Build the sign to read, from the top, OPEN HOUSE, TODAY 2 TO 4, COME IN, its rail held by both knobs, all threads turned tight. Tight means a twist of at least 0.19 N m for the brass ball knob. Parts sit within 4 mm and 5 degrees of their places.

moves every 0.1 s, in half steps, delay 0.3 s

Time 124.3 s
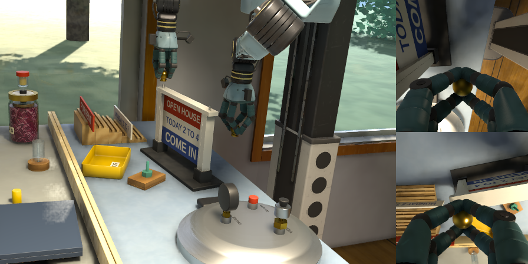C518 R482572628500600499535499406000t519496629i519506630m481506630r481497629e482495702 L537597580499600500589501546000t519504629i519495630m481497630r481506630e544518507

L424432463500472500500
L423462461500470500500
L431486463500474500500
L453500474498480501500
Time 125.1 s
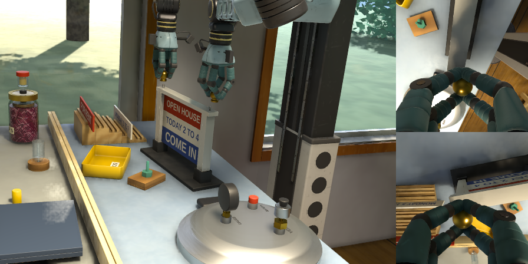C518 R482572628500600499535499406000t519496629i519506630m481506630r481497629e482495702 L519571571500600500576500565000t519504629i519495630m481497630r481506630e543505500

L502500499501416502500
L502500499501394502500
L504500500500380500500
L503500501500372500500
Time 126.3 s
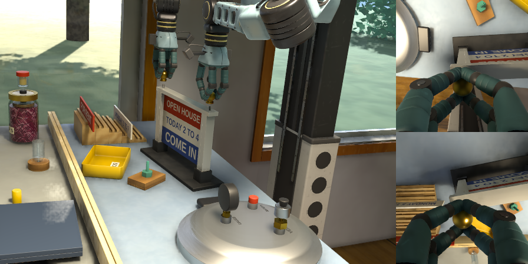C518 R482572628500600499535499406000t519496629i519506630m481506630r481497629e482495702 L517572570500600500454500589000t519504629i519495630m481497630r481506630e549515501

hold
R504500500502494499500t500523485i500465472m500465472r500533473 L503500501500496500500t500477485i500536471m500535471r500465472
R504504500503490501500t500518490i500472481m500472481r500527481 L503502501503490501500t500482490i500529480m500528480r500471481
R503508501501482502500t500513494i500479488m500479488r500519488 L503506501503482501500t499488494i500522487m500521487r500478487
R504510502501478502500t500509496i500485492m500485492r500513492 L503508501502476499500t499492497i500516492m500515492r500484492
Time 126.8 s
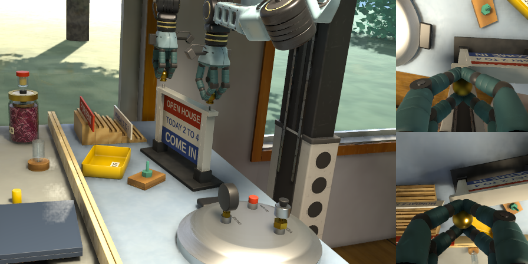C518 R482572628500600499535499406000t519496629i519506630m481506630r481497629e482495702 L517572570500600499446501584000t519504629i519495630m481497630r481506630e549515501

R504510502500478500500t500507498i500489495m500489495r500510495 L504508500500478500500t499494498i500512494m500512494r500488494
R504508502500474500500t500505498i500491496m500491496r500508496 L503506501500474500500t499495499i500510496m500509496r500490496
R503506501500448500500t499504498i500493497m500493497r500506497 L503504501500448500500t499496499i500508497m500507497r500492497
R503504501500414500500t499503499i500494498m500494498r500505498 L503502501500414500500t500497499i500507497m500506497r500493497
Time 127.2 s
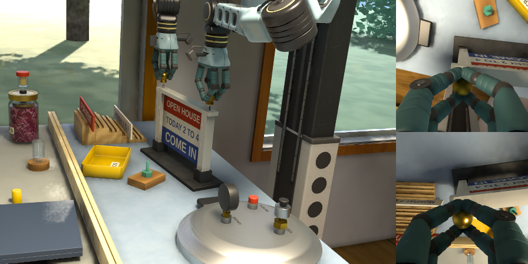C518 R483573628500600500543500410000t519496629i519506630m481506630r481496629e482496701 L517573570500600500439500579000t519505629i519495630m481496630r481507630e550516501

R502502499500388500500i500495498m500495498r500504498e491486492 L503502501500388500500i500507497m500506498r500494498
R503500501500376500500t500502499i500496498m500496498r500503499 L503502501500374500500t500498499i500506497m500505498
R502500499501372502500 L503502498500370500500r500495498
R503500501501370502500t500502499i500496498r500503499 L502502499500368500500i500505498m500504498
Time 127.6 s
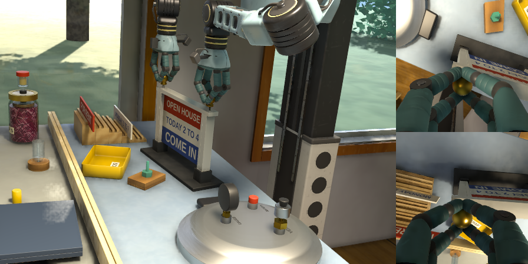C518 R483574628500600500559500419000t519495630i519507630m481507630r481495630e482496701 L517574570500600500425500567000t519506630i519494631m481496630r481507631e551518502

R504502500500370500500m500497499 L502500499500368500500
R503502498500368500500r500503499 L503502501500368500500r500496498
R503502501502368499500i500497499r500502499 L503502501500368500500
R502502499500368500500e491486492 L503504501500368500500t499498499i500505498e518524515
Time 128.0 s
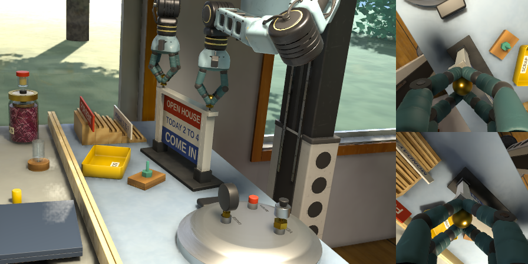C518 R483575628500600500598500482000t519495630i519507630m481507630r481494630e481494700 L517575570500600500400500496000t519506630i519494631m481495631r481508631e555524504

R503502501500370500500m500497499 L503504501500368500500e513516511
R502502499500370500500 L503504498500368500500i500504498e505506504
R502502499500370500500 L502502499500368500500
R503502501500376500500 L502502499500374500500
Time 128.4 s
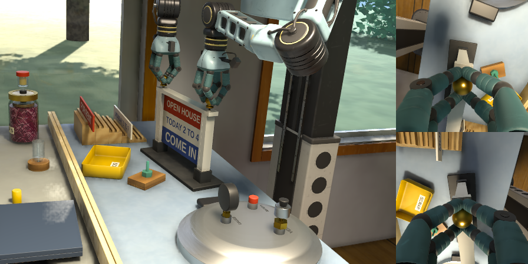C518 R483575628500600500585500552000t519495630i519507631m481507630r481494630e480492699 L517575570500600501428500430000t519506630i519494631m481495631r481508631e559529507

R503502501500408500500 L503502501500408500500m500503499
R503500501 L503500501500446500500t500498500
hold
hold
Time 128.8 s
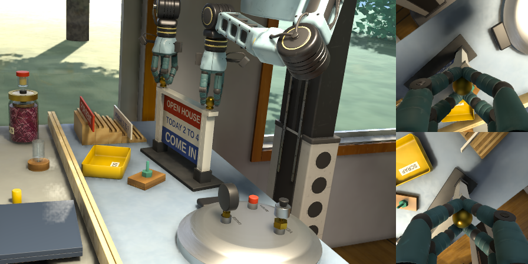C518 R483576628500600500531500595000t519495630i519507631m481507631r481494630e478490698 L517576570500600500492500400000t519506630i519494631m481495631r481508631e561531508

hold
Li500505498m500504498
hold
hold
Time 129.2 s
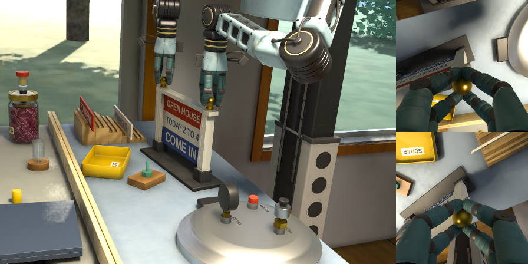C518 R483576628500600500508500600000t519495630i519508631m481507631r481494630e478490698 L517576570500600500516500401000t519506631i519493631m481495631r481508631e563533510

R504496500500498500500
L504496500
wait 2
L503498501
hold
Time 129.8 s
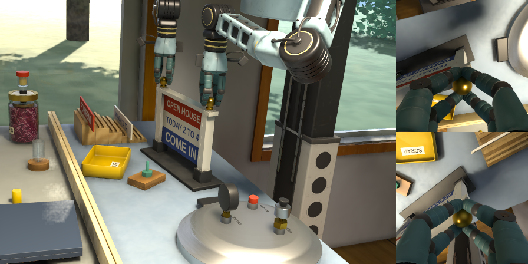C518 R483576628500600500508500600000t519495630i519508631m481507631r481494630e478490698 L517576570500600500516500401000t519506631i519493631m481495631r481508631e563533510

L503498501
hold
R503498501500510500500t499503499i500495498m500496498r500504498 L503498501500510500500t499497498i500507497m500506497r500494497
R503498501500528500500i500494498m500495498r500505498 L503498501500528500500
R503498501501554502500 L503498501500552500500r500493497
R503498501501582502500 L504498500500580500500
R502498499500606500500e502506499 L503498498500602500500
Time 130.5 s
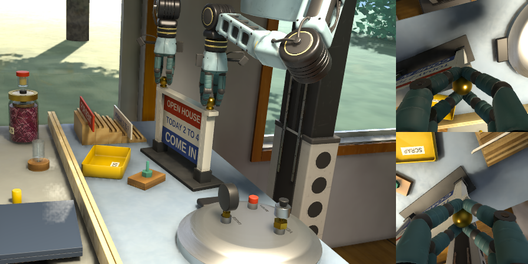C518 R483576628500600500509500600000t519495630i519508631m481507631r481494630e478490698 L517576571500600500515500401000t519506631i519493631m481495631r481508631e563533510

R502498499500624500500 L503498498500620500500i500507497
R503498501498634501500 L502498499500630500500
R503498501501640502500 L503498501501636502500
R504498500501642502500 L503498501501638502500
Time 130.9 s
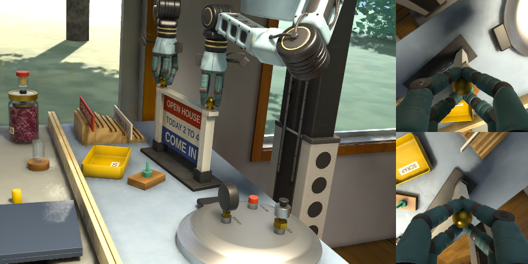C518 R483576628500600501545500589000t519494631i519507631m481507631r481494630e479491698 L518576571500600500478500402000t519506630i519493631m481495631r481508631e560530508

R504498500500642500500 L504498500500640500500
R503498501498642501500 L504498500498640501500
R503498501498644501500e505510504 L503498498498638501500e469460486
R503498501500644500500 L502498499500638500500
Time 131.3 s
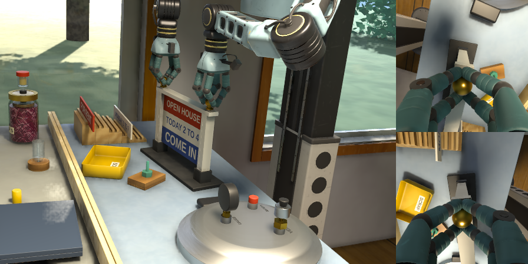C518 R483576628500600501594500535000t519494631i519507631m481507631r481494630e480493699 L517576571500600500419500442000t519506630i519493631m481495631r481508631e556524504

R503498501500644500500 L502498499500638500500
R502498499500642500500 L502498499500638500500
R502498499500642500500 L503498501500640500500
R503498501500642500500 L503498501500640500500
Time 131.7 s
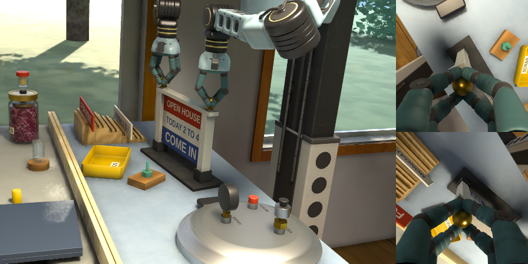C518 R483576628500600500591500458000t519494631i519507631m481507631r481494630e481495700 L518576571500600500401500515000t519506630i519493631m481495631r481508631e551518502

R503500501500644500500e505510501 L504498500500640500500
R503500501501644502500 L503498501500638500500
R503500501501644502500 L503498501500638500500
R504500500499644503500 L502500499500638500500
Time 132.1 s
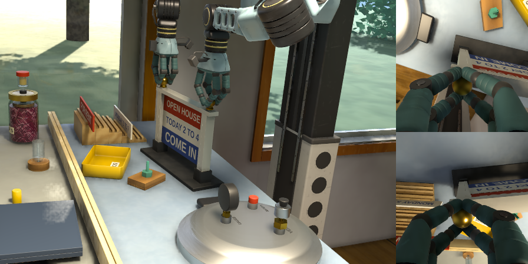C518 R483576628500600500534500406000t519494631i519507631m481507631r481494630e482498701 L518576570500600500439500579000t519506630i519493631m481495631r481508631e547513501

R503500501498642501500 L502500499500640500500
R503498501498642501500e505510501 L502498499500638500500
R503498501500644500500 L503498501500638500500
R503500501500644500500 L503500501500638500500e476460502
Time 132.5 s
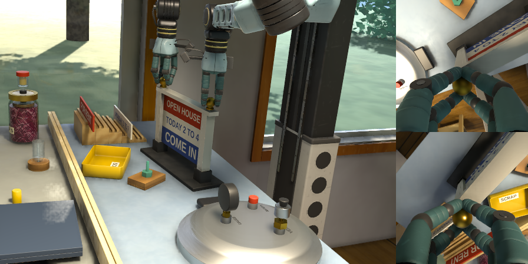C518 R483577628500600501457501410000t519494631i519507631m481507631r481494630e483500701 L518576571500600500511500599000t519506630i519493631m481495630r481508631e544508500

R503500501500644500500 L503500501500638500500
R503500501501642502500 L503500501500640500500m500506498
R503500501501642502500 L503500498500640500500
R503500501501642502500 L503500498500640500500
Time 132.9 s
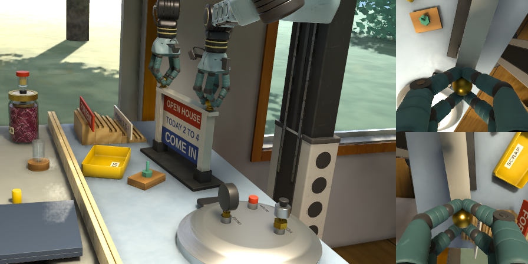C518 R483577628500600500409500457000t519494631i519507631m481507631r481494630e484501702 L517576571500600500570500571000t519506630i519493631m481495630r481508631e540502500

R502500499498644501500e505510501 L502500499500638500500
R502500499498634501500 L503500501500628500500
R503500501498616501500 L503500501500612500500
R503500501500586500500 L503500501500584500500
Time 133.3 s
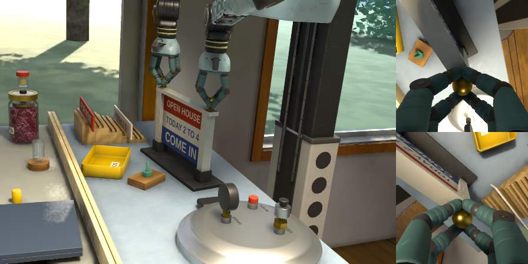C518 R483577628500600501410500543000t519494631i519507631m481507631r481494630e485504702 L518576570499600500600501493000t519506630i519493631m481495631r481508631e537496501

R503500501500552500500 L502500499500550500500
hold
hold
hold
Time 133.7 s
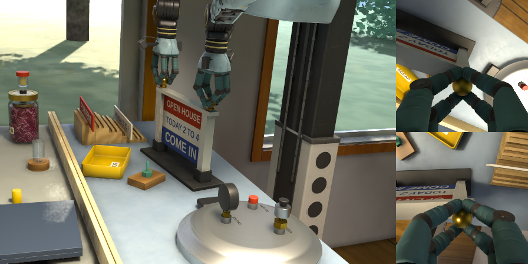C518 R483577628500600500456500590000t519494631i519507631m481507631r481494630e487505703 L518576571500600501576501434000t519506630i519493631m481496631r481508631e535491502

hold
hold
R503500501501496502500t500503499i500496498m500496498r500503499 L503500501500498500500t500498499i500506497m500505498r500494498
R503500501501492502500t500498500i500501499m500501499r500498500 L503500501500492500500t500502500i500500499m500498499r500500499
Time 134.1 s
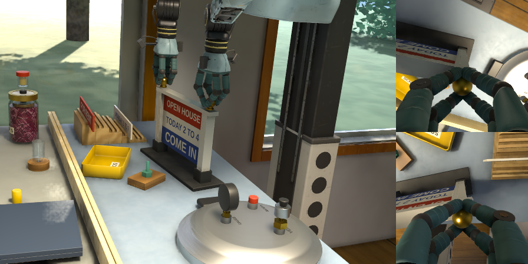C518 R483577628500600500466500594000t519494631i519507631m481507631r481494630e487505703 L517576570500600501569501427000t519506630i519493631m481495631r481508631e534491502

R503500501500482500500t500492500i500506500m500506500r500493501 L503500501500484500500t500507501i500494500m500492500r500505500
R502500499500472500500t500491501i500508501m500508501r500491501 L503500501500472500500t500509501i500491500m500490500r500507500
R502500499500450500500t500492501i500508501m500508501r500491501 L503500501500452500500i500491501m500490501r500507501
R502498499500428500500i500506500m500507501r500495500 L503500501500430500500i500492500m500491500
R503498501502400499500t500499500i500505500m500505501r500498500 L502500499500406500500m500494500r500502500
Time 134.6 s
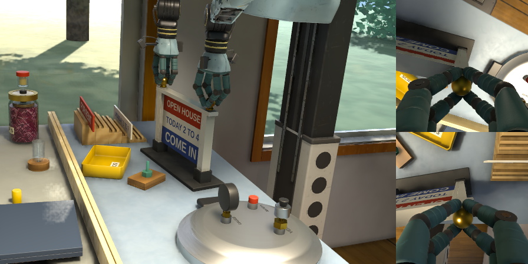C518 R483577628500600500460500592003t519490631i519509630m481509630r481491631e487505703 L518576570500600500572500431003t519510631i519491631m481492630r481510630e534491502

R503498501502378499500i500501500m500501500e490486494 L502500499500386500500m500497500
R503500501500366500500i500499500m500499500 L502498499500374500500i500501500m500501500
R502500499500360500500 L503498498500366500500
R502500499500358500500 L504500500500364500500m500502500
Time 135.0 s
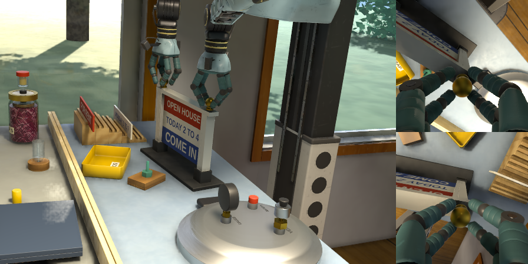C518 R483577628500600500427500568016t519485631i519517631m481517631r481485631e486505703 L518577571500600500593500464016t519515631i519483631m481483631r481515631e536494502

R502498499500356500500 L503500501500364500500
R502498499500356500500e490484494 L503500501500364500500i500501500
R503498501500356500500 L503500501500364500500
R503498501502356499500 L502500499500364500500
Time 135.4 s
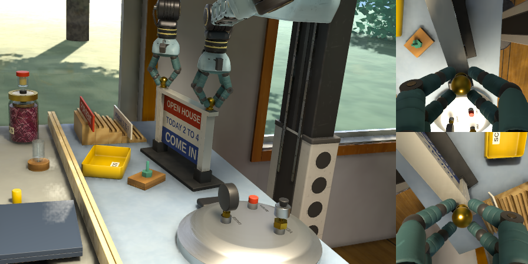C518 R483577628500600500400500498015t519485631i519516631m481515631r481485631e485503702 L518576570500600500594500535015t519515631i519484631m481484631r481515631e539499501

R503500501502356499500 L502500499498364501500
R502500499502356499500 L502500499498364501500
R502500499500356500500e490484494 L502500499498364501500
R502498499500356500500 L503500501501364502500
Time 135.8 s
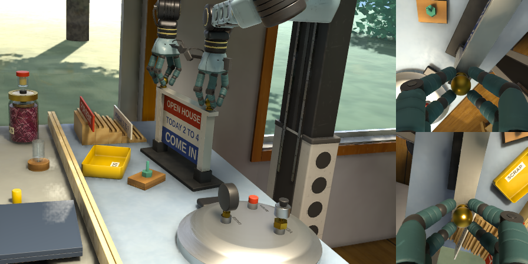C518 R483577628500600500432500427014t519485631i519515631m481515631r481485631e484500702 L518576571500600500544499590015t519515631i519485631m481484631r481515631e542505500

R503498501500356500500 L503498501501364502500
R503498501502356499500 L503498501500364500500e520528502
R503498501502356499500 L503498501500364500500
R502498499502356499500 L502500499500364500500
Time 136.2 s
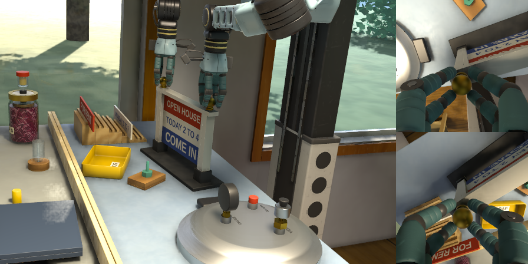C518 R483577628500600500504500400014t519485631i519515631m481515631r481485631e482498701 L517577571500600500471500596014t519515631i519485631m481484631r481515631e546510500

R502500499500356500500 L502500499500364500500
R503500498500356500500e491486492 L503500498500364500500
R504500500500356500500 L504500500500364500500
R503498501500356500500 L504500500500364500500
